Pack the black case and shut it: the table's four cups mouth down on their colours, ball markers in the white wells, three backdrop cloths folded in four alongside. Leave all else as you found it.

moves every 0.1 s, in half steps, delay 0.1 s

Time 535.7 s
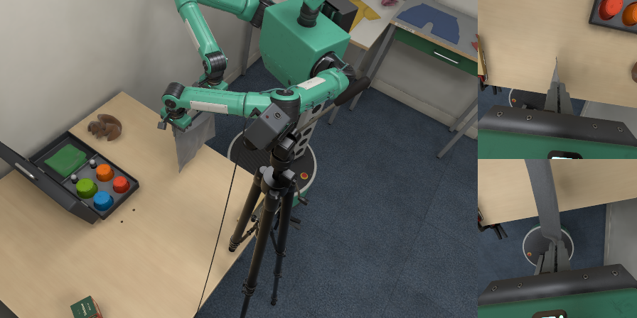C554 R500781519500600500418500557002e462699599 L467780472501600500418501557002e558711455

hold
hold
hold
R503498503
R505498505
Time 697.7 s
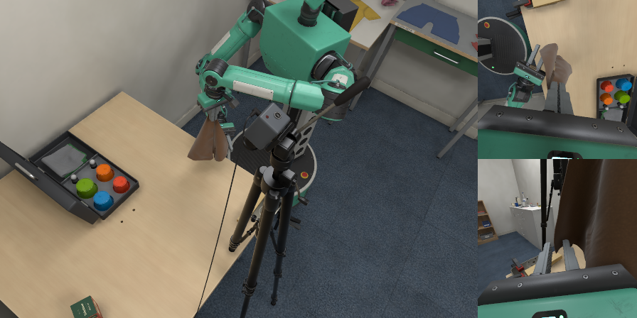C554 R518800472528501404405491472021e491818615 L501751471500600500418500442002e590691445

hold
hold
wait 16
R502498500500500500497
hold
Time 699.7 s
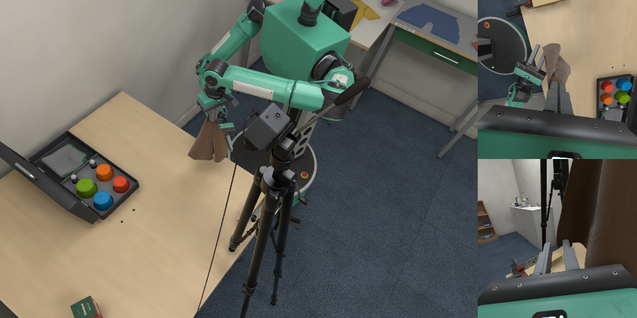C554 R518800472528501404405491472020e491818615 L501751471500600500418500442002e590691445

R502496499
R502496499500500500495
hold
R502498500
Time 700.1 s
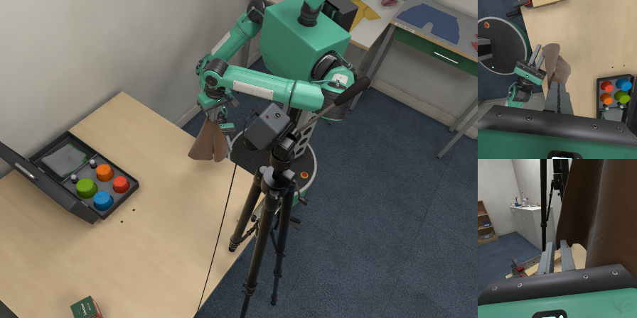C554 R518800471528501404405491471013e491818614 L501751471500600500418500442002e590691445

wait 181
R502498500
R504498501
R506498500
hold
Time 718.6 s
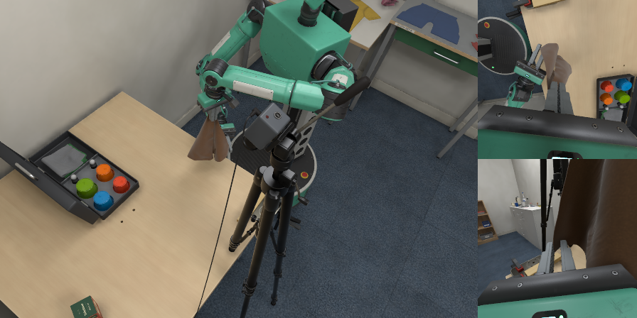C554 R519800470529501404405491471013e492818614 L501751471500600500418500442002e590691445

R504496499
R504496499
hold
hold
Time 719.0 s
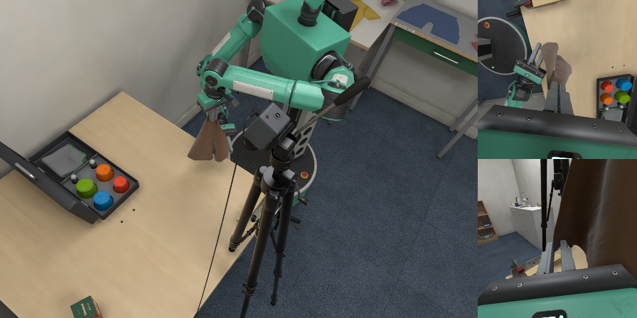C554 R519799470528501404405491472013e492819613 L501751471500600500418500442002e590691445

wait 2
R501498502500500500494
R501498502500500500494
R501498502498500500494
R501498502498500500495
hold
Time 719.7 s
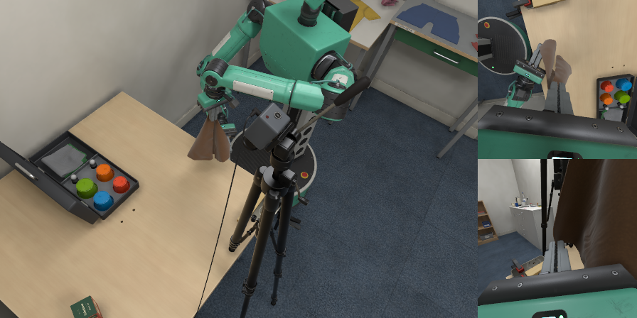C554 R519800470529501404405491472002e492819613 L501751471500600500418500442002e590691445

hold
hold
hold
hold
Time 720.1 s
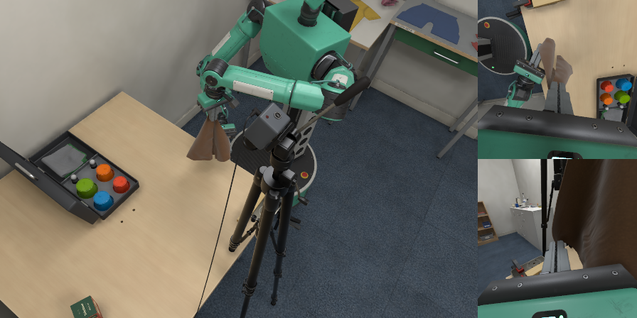C554 R519799470529501404405491472002e492819613 L501751471500600500418500442002e590691445

hold
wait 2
R502496509506502501500 L498500500500504500500
R500492516510504500500 L493502496500508500500
R498490526516506500500 L487506495500512500500
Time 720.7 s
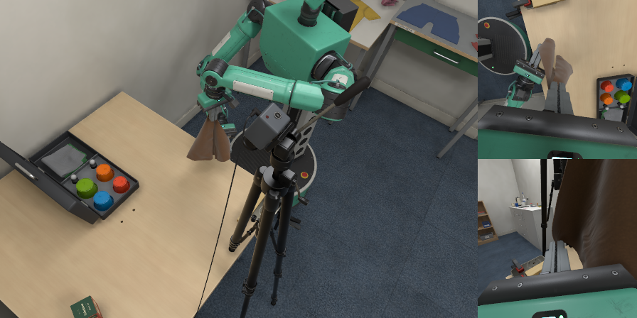C554 R519799471528503404404491472002e495821614 L500751471500600500417500444002e590692445

R496490532520508501500 L482506491498514501500
R496490534522510501500 L480508491498514501500
R494488533520510501500 L480508491500514500500
R493488535521510499500 L480508489500516500500
